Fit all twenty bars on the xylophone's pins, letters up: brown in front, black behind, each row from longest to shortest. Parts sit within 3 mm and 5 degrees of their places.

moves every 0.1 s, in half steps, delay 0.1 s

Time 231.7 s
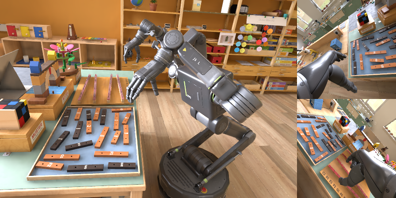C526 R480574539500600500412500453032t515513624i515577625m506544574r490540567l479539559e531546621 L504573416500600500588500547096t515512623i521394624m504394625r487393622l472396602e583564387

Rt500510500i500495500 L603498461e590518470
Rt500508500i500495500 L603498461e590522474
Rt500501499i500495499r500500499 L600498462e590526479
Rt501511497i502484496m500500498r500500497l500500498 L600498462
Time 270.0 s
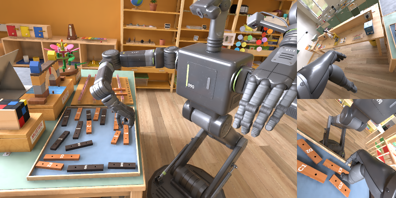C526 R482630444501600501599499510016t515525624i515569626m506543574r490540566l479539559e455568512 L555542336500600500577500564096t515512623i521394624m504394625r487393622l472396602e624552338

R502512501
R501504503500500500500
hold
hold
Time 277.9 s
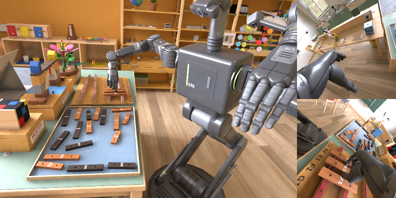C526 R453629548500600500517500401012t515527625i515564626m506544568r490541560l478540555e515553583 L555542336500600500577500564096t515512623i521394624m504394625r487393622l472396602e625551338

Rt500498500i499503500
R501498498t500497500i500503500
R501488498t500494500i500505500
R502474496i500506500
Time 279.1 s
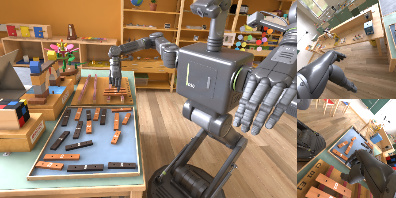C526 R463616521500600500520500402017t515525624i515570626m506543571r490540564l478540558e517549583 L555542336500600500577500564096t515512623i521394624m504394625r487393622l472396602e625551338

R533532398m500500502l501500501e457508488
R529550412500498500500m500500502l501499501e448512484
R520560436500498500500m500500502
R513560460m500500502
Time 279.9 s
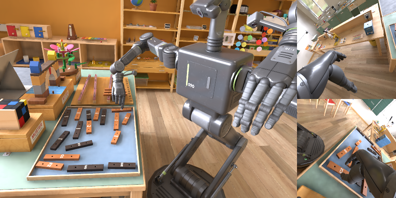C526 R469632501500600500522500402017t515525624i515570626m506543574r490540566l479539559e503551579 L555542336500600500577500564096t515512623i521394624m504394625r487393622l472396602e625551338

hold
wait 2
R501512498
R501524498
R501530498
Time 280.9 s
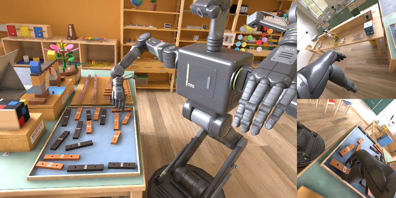C526 R469637501500600500522500402017t515525624i515570626m506543574r490540566l479539559e501551578 L555542336500600500577500564096t515512623i521394624m504394625r487393622l472396602e625551338

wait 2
Rt500505500i500493500
hold
Rt500505500i500493500
Rt500502500i500497499
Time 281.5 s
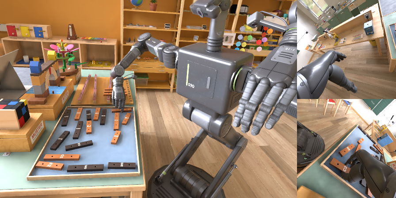C526 R469637501500600500522500402011t515528625i515565626m506543574r490540566l479539559e501551578 L555542336500600500577500564096t515512623i521394624m504394625r487393622l472396602e625551338

Rt500504499i501494498m500500499r500501499
Rt500505499i501493498m500500497r500500498l500501498
R501492498t500506498r500500497
R501480498m500500497r500500497l501500497
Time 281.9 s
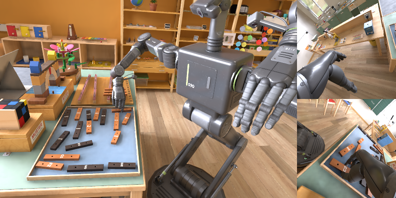C526 R469637501500600500522500402010t515528625i515563625m506543572r490540564l479540558e501551578 L555542336500600500577500564096t515512623i521394624m504394625r487393622l472396602e625552338

R495460502500502500500m500500497r500500497l500500498
R486436506498508499500m500500497r500501498l500500498
R472420513498518499500
R456420523500530500500e540496515
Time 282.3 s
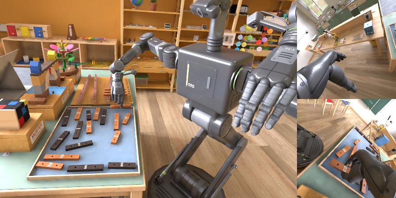C526 R467626502500600499516499401010t515528624i515563626m506543569r490541561l479540555e506550580 L555542336500600500577500564096t515512623i521394624m504394625r487393622l472396602e625551338

R443434530500538500500t501505499m500501498r499501499l500501499
R439454535500540500500
R437472534500542500500
R437484534502542501500
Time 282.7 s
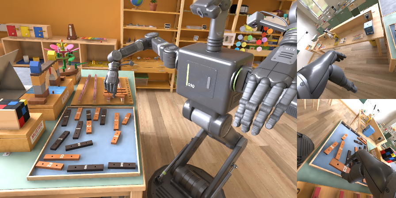C526 R455616509500600499489499401011t515528624i515563626m507544567r490541560l478541554e511549582 L555542336500600500577500564096t515512623i521394624m504394625r487393622l472396602e625552338

R442492534502542501500
R443498535500542500500
R443500535500542500500
R446498534500540500500
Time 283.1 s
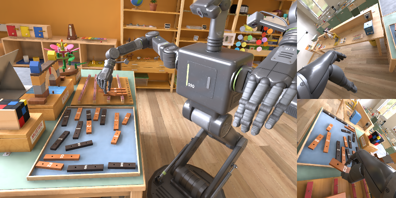C526 R443615516500600499461500408011t515528624i515563626m507545567r490541560l478541554e511547582 L555542336500600500577500564096t515512623i521394624m504394625r487393622l472396602e625552338

R448498535502542501500
R452498535502542501500
R456498537502542501500
R458498537501542503500e501490498
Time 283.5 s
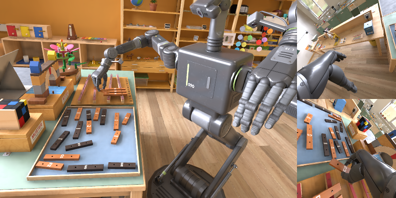C526 R433615523500600500436500423011t515528624i515563626m507545567r490541560l478541554e510545581 L555542336500600500577500564096t515512623i521394624m504394625r487393622l472396602e625552338

R461498539501542503500e501492498
R464498538500542500500
R467498537500542500500
R469498536500542500500
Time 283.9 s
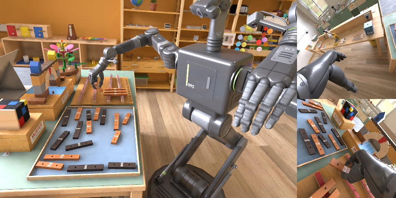C526 R426615531500600500417500444011t515528624i515563626m507545567r490541560l478541554e510542580 L555542336500600500577500564096t515512623i521394624m504394625r487393622l472396602e624552338

R475498539502542501500
R478498541502542501500
R482498542502542501500
R485498541500542500500
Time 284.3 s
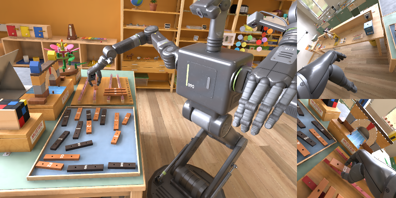C526 R421615540500600500405500470011t515528624i515563626m507545567r490541560l478541554e509539579 L555542336500600500577500564096t515512623i521394624m504394625r487393622l472396602e624552338

R489498541500542500500
R493498543500542500500e505500503
R497496543502542501500e509504504
R499496544501542503500
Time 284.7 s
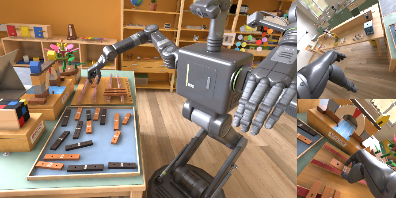C526 R419615548500600500400500499011t515528624i515563626m507545567r490541560l478541554e510538580 L555542336500600500577500564096t515512623i521394624m504394625r487393622l472396602e625552338

R503498544500542500500
R508498544500542500500
R511498545500542500500
R514498544502542501500
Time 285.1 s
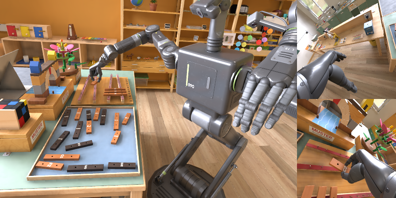C526 R421615558500600500404500528011t515528624i515563626m507545567r490541560l478541554e512538580 L555542336500600500577500564096t515512623i521394624m504394625r487393622l472396602e624552338

R518498546500542500500
R520498547500542500500
R522498546500542500500
R526498548503542499500
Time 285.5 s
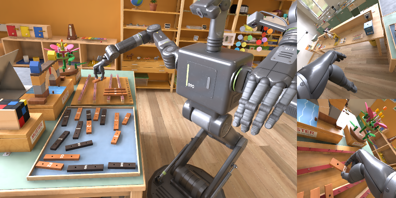C526 R424615567499600500416500554011t515528624i515563626m507545567r490541560l478541554e514537580 L555542336500600500577500564096t515512623i521394624m504394625r487393622l472396602e624552338

R530498548501542498500
R532498549500540500500e515500505
R534498550500542500500
R534496550502542501500
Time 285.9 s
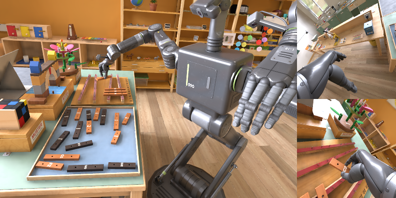C526 R431615577499600500435500576011t515528624i515563626m507545567r490541560l478541554e517537581 L555542336500600500577500564096t515512623i521394624m504394625r487393622l472396602e625551338

R537498549501540498500
R537500549501540498500
R538504549500542500500
R540510550500542500500
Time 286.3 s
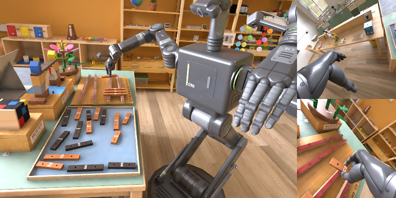C526 R438616588500600500459500591011t515528624i515563626m507545567r490541560l478541554e519535581 L555542336500600500577500564096t515512623i521394624m504394625r487393622l472396602e625551338

R537518547500538500500
R530526539503532499500
R521528526503522499500
R512526512501512498500
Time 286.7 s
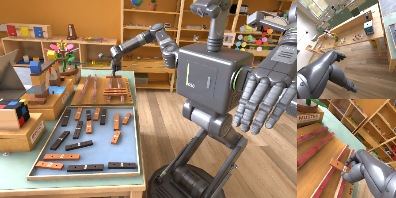C526 R444621596500600500481500598011t515528624i515563626m507545567r490541560l478541554e519536581 L555542336500600500577500564096t515512623i521394624m504394625r487393622l472396602e625551338

R504518502500504500500
hold
hold
hold
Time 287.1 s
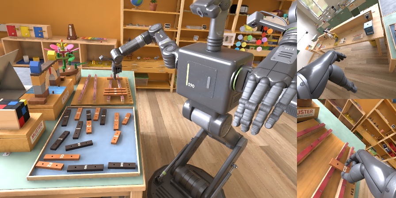C526 R445623597500600500483500599011t515528624i515563626m507545567r490541560l478541554e518537581 L555542336500600500577500564096t515512623i521394624m504394625r487393622l472396602e625551338

R501500498
R501502498e502508501
R499506497
R499508497
R499510497
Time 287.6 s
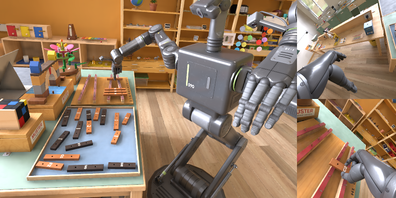C526 R445625596500600500483500598011t515528624i515563626m507545567r490541560l478541554e518538582 L555542336500600500577500564096t515512623i521394624m504394625r487393622l472396602e624552338

R501512498
R501508498
hold
hold
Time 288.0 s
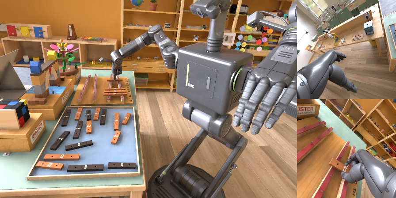C526 R445627596500600500483500598011t515528624i515563626m507545567r490541560l478541554e517538581 L555542336500600500577500564096t515512623i521394624m504394625r487393622l472396602e624552338

hold
R499506497t500503500i500497500
R499514497t500501500i500499500
R500512500t500499500i500501500
R500504500t500498500i500502500
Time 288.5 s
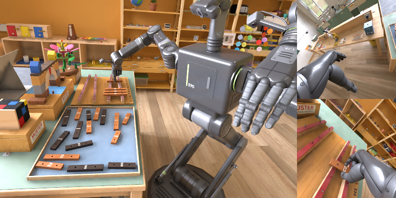C526 R445629596500600500483500598012t515527625i515564626m507544567r490541560l478541554e516539581 L555542336500600500577500564096t515512623i521394624m504394625r487393622l472396602e624552338

Rt500498500i500502500
R501496498t500497500i500503500
R499486497t500498500i500504500m500500502r500500501l500500501
R498474495t500499500r500499503l501499503
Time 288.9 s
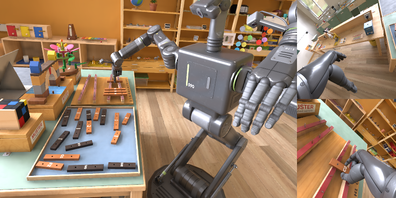C526 R445628596500600500483500598016t515524624i515567626m507544567r490541560l478541555e516539581 L555542336500600500577500564096t515512623i521394624m504394625r487393622l472396602e624552338

R493454483500496500500m500500502r500499504l501498503
R483440465500490500500i500500499m500500502r500499503l501499503
R469442441500480500500m500500502r500500502l500500502
R456454417500472500500m500500502r500500502l500500502
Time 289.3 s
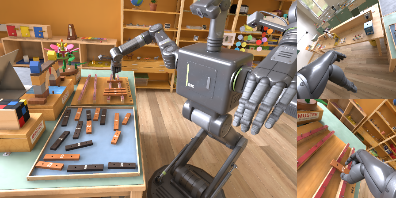C526 R442618591500600500476500597017t515524624i515568625m507544570r490540564l479539558e518536581 L555542336500600500577500564096t515512623i521394624m504394625r487393622l472396602e624552338

R448474400500466500500m500500502e469512496
R447488397500466500500m500500502e461520494
R449496393500464500500m500500502
R453500395500464500500
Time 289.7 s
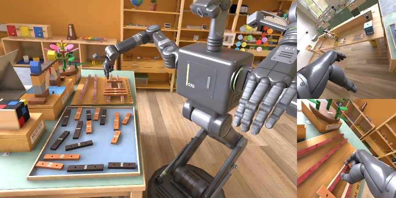C526 R432615571500600500454499589017t515524624i515569625m507544572r490540566l478539560e510539580 L555542336500600500577500564096t515512623i521394624m504394625r487393622l472396602e625552338

R459500392500462500500m500500502
R464500390498460499500
R473498390498460499500m500499501
R480498393500460500500
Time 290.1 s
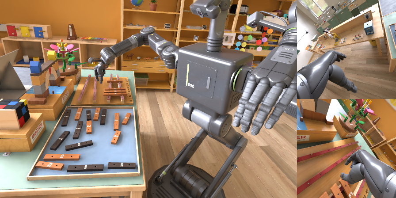C526 R424615549500600500432500573017t515524624i515569625m507544574r490540566l478539560e501543577 L555542336500600500577500564096t515512623i521394624m504394625r487393622l472396602e625552338

R491498394500462500500
R498500393500460500500
R506500394500460500500
R516498397500460500500
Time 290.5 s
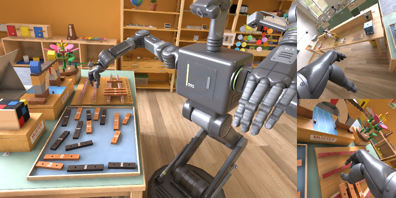C526 R423615528500600501415500552017t515524624i515569625m507543574r490540566l478539560e494547574 L555542336500600500577500564096t515512623i521394624m504394625r487393622l472396602e625552338

R526498399497460501500
R534498401498460499500
R542498403498462499500
R549500403500462500500
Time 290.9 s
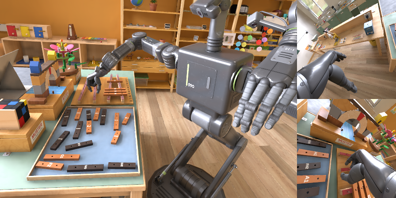C526 R430615508500600500404500527017t515524624i515569625m507543574r490540566l478539560e489550571 L555542336500600500577500564096t515512623i521394624m504394625r487393622l472396602e625552338

R554506406500460500500
R558516408500462500500
R559532413498464499500
R555550422498468499500
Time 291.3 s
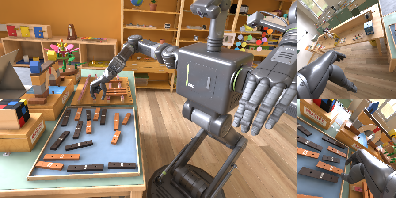C526 R441618490500600500400500501017t515524624i515569625m507543574r490540566l478539560e482555566 L555542336500600500577500564096t515512623i521394624m504394625r487393622l472396602e625552338

R542560445498476499500
R526560464500484500500
R511544486
R505530494
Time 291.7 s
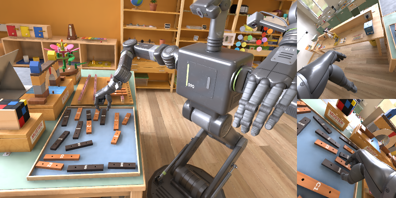C526 R447630481500600500401500488017t515524624i515569625m507543574r490540566l478539560e477561561 L555542336500600500577500564096t515512623i521394624m504394625r487393622l472396602e625552338

R502514501
hold
hold
R500498500
hold
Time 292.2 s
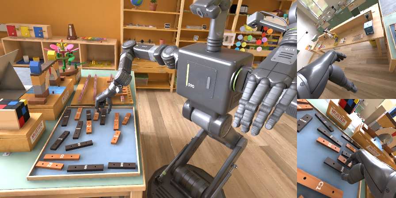C526 R447632481500600500401500489017t515524624i515569625m507543574r490540566l478539560e477562560 L555542336500600500577500564096t515512623i521394624m504394625r487393622l472396602e625552338

hold
hold
R501498503
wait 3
R500512500500498500500
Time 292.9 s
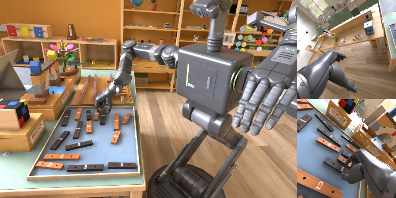C526 R447632481500600500401500489017t515524624i515569625m507543574r490540566l478539560e477561561 L555542336500600500577500564096t515512623i521394624m504394625r487393622l472396602e625552338

R500524500
R501528498
R501522498
R500512500
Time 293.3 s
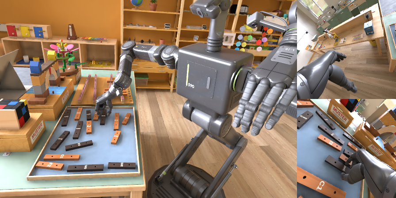C526 R447636481500600500401500488017t515524624i515569625m507543574r490540566l478539560e476563560 L555542336500600500577500564096t515512623i521394624m504394625r487393622l472396602e625552338

hold
R502500501
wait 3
Rt500503500i500499500
Rt500506500i500497500
hold
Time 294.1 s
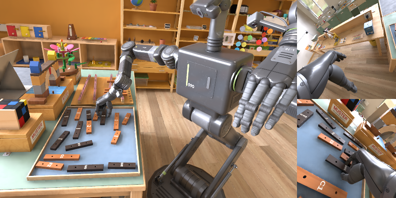C526 R447637481500600500401500488015t515526625i515568625m507543574r490540566l478539560e476563560 L555542336500600500577500564096t515512623i521394624m504394625r487393622l472396602e625552338

Rt500505500i500496500
Rt500505500i500496500
Rt500502499i500498499
R500496500t500504499i500496499m500500498r500500498l501500498
R500488500m500500497r500500497
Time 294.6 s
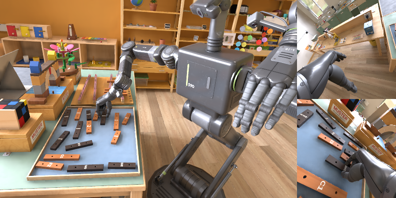C526 R447637481500600500401500488010t515530625i515566625m507543574r490540566l478539560e476563560 L555542336500600500577500564096t515512623i521394624m504394625r487393622l472396602e625552338

R497474501t501506498i501494499m500500497l501500497
R489450504500496500500m500500497r500500497
R476430508500490500500m500500497l500500498
R453422520500480500500t500506499r500501498l500501498
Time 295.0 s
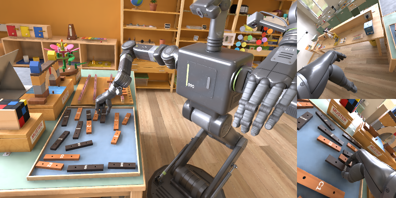C526 R446631482500600500401500486009t515530624i516565625m507543570r490540562l479539556e478560562 L555542336500600500577500564096t515512623i521394624m504394625r487393622l472396602e625552338

R431430529498470499500m500501498r500501498
R417442534498464499500
R416458535500462500500e525482521
R417474538500460500500e516496512
